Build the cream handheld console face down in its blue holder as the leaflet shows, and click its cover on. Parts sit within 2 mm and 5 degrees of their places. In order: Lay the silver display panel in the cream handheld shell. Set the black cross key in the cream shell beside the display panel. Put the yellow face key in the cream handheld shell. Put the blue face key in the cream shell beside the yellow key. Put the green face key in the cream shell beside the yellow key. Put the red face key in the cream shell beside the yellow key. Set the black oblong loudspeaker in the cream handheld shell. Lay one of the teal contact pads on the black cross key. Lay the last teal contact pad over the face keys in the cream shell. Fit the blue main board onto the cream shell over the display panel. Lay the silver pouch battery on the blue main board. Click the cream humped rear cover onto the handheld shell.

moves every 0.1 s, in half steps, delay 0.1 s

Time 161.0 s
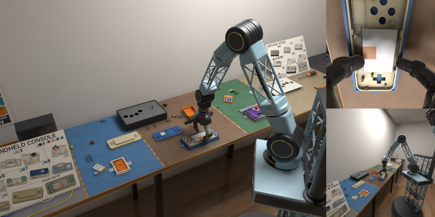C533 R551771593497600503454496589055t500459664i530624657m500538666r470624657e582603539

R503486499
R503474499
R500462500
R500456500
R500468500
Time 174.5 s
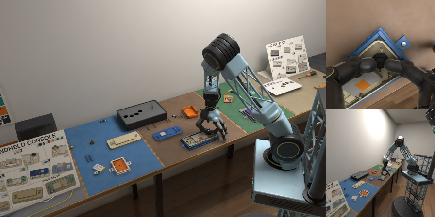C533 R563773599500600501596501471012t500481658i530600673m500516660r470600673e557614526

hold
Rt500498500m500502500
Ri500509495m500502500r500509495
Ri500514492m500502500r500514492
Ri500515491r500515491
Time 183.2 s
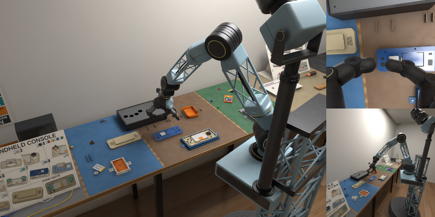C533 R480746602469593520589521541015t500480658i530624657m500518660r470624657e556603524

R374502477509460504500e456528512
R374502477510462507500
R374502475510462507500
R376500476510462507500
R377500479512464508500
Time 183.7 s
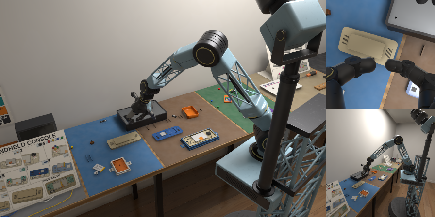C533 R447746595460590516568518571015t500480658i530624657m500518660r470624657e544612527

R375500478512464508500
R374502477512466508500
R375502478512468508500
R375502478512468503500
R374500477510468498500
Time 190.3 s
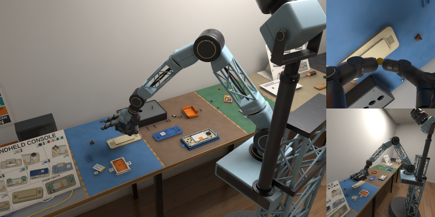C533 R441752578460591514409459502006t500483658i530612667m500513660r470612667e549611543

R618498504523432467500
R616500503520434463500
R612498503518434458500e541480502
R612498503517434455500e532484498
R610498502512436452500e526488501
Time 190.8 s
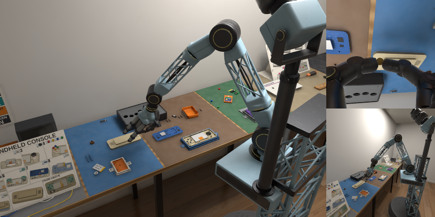C533 R475752578481597515424495435006t500483658i530612667m500513660r470612667e567602545

R614500504508438451500
R614500504503438448500
R616500503500440445500
R618502504492444443500
R618508504484448441500
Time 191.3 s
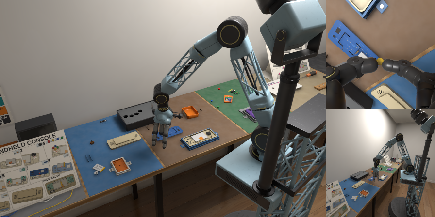C533 R503752579510598518470521407006t500483658i530612667m500513660r470612667e571600546

R613526505473454440500
R604546506467460444500
R581562503472470458500
R555564502481478475500
R529544500491488491500
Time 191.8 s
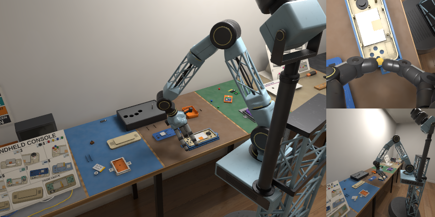C533 R532762580549587510519500402006t500483658i530612667m500513660r470612667e563609560

R511518501
hold
hold
hold
hold
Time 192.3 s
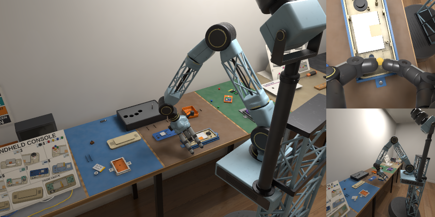C533 R535766580550586510523498403006t500483658i530612667m500513660r470612667e563610562

R499516502501502498500
R496530503
R496532503
R500520500502500501500
R503510499
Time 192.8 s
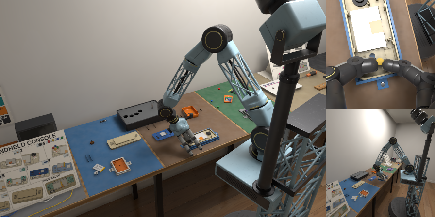C533 R534770580551585509522498402006t500483658i530612667m500513660r470612667e559614564

hold
R500500500
hold
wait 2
R500502500
R500504500
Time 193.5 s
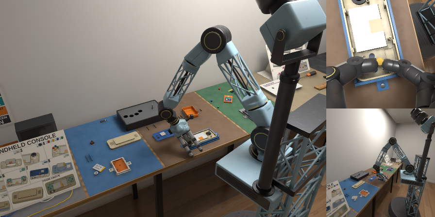C533 R534772580551586510522499402006t500483658i530612667m500513660r470612667e558614564

R500506500
R500504500
R500504500
hold
hold
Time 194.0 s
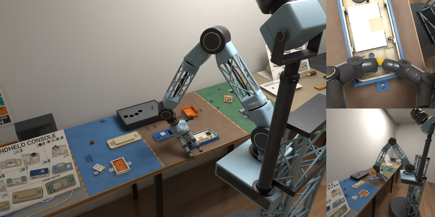C533 R534773580551586510522499402006t500483658i530612667m500513660r470612667e557615564

hold
Rt500501499m500498499
Rt500500499m500499500
Rt500499500m500501500
hold
Rt500498500m500502500
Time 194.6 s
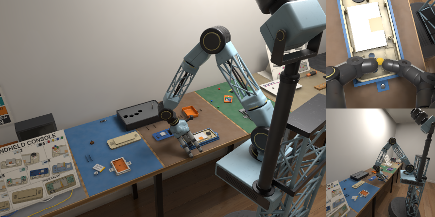C533 R534773580551586510522499402006t500483658i530612667m500513660r470612667e557615564

Rt500499500i500505497m500503500r500505497
R500498500i500509494r500509494
R500494500i500510492r500510492
R500488500i500507494r500507494
R500478500i500505495r500505495
R500468500i500503497r500503497
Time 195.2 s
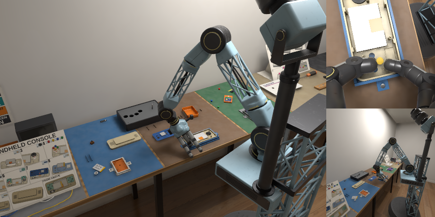C533 R534771580551586510522499402011t500482658i530622659m500516661r470622659e559613563

R500456500
R502460501
R500478500
hold
hold
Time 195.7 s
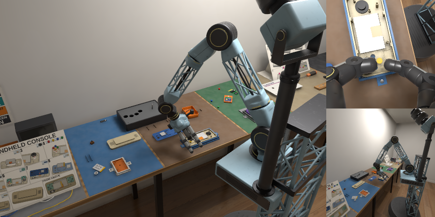C533 R534763580550586510522499402011t500482658i530624657m500516661r470624657e563609561

hold
R508474520505506504500t500498500m500502499
R518452542508512511500
R534442572514520522500m500502500
R544454597518524536500
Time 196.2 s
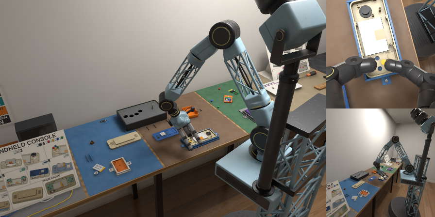C533 R535759584548587510518502402013t500481658i530624657m500517660r470624657e568606559

R553470612521530548500
R558486614521534557500
R555496615521536559500e580470476
R553500612519538558500e555482482
R549500606515538547500e532492498
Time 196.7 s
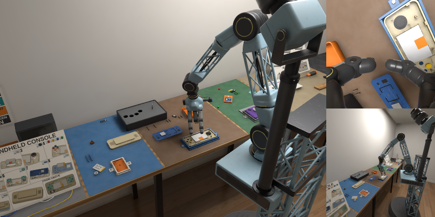C533 R547752612512598517485519403015t500480658i530624657m500518660r470624657e592595552

R546498602509538537500e521502517
R545500604504540529500e514510536
R548500612503544521500e510516549
R550500617504548515500
R549502619505548513500
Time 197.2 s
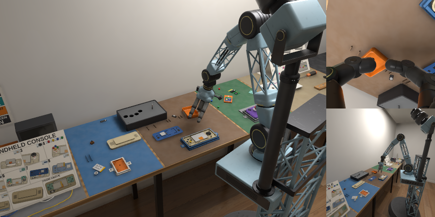C533 R559752640489596524445515418015t500480658i530624657m500518660r470624657e598596558

R550502617506548512500
R550502617504548511500
R549502619497546507500
R548502621485542504500
R543508614474538499500
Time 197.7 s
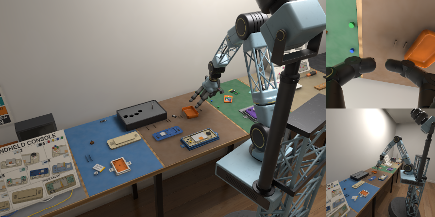C533 R573752674492596528412507452015t500480658i530624657m500518660r470624657e597606578

R535522594469530496500e496572600
R528534576468524493500e506580603
R527544564471522495500
R519556547482518496500
R511558528492512498500
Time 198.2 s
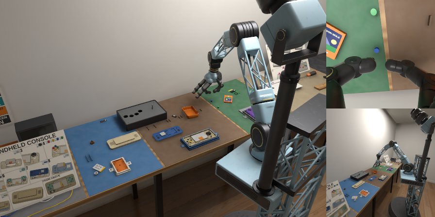C533 R580758694499600504404500473015t500480658i530624657m500518660r470624657e597622599

R504534511
hold
hold
hold
R495526497
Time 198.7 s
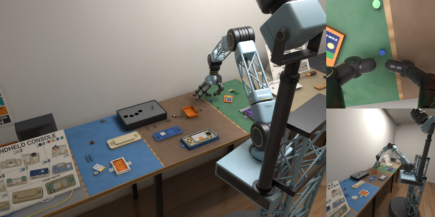C533 R582766698500600500402500478015t500480658i530624657m500518660r470624657e596630606

R491548496
R493550497
R498532499
R501516498
hold
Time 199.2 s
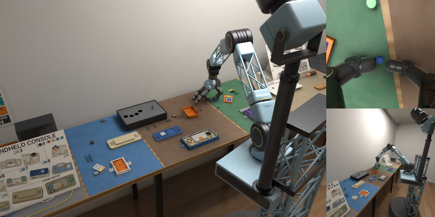C533 R581775698500600500402500478015t500480658i530624657m500518660r470624657e595634609

hold
R500498500
Rt500502500m500498500
Rt500506500m500495500
hold
Rm500495500
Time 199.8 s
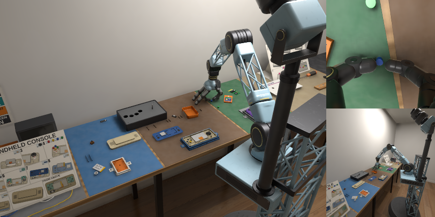C533 R581775698500600500402500478012t500482658i530624657m500516660r470624657e595634609

Rt500504500m500495500
Rt500500499i500499501m500497498r500499501
Ri500495504r500495504
R500498500i500494505m500497497r500494505
R500492500i500493506r500493506
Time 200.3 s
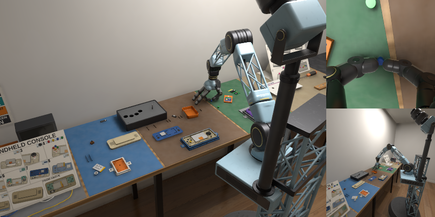C533 R581775698500600500402500478006t500484658i530623658m500513660r470623658e595634609

R500484500t500502499i500494505m500497499r500494505
R500478500i500493505r500493505
R500470500
R500466500i500496503r500496503
R500476500
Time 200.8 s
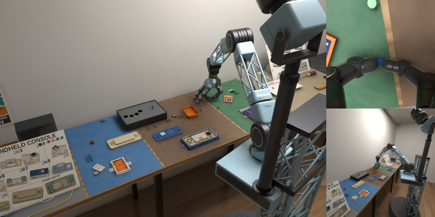C533 R581771698500600501402500478006t500483658i530613666m500513660r470613666e595631607

R500490500498500499500
hold
hold
R492476480504502500500
R483452461510504503500e491444445
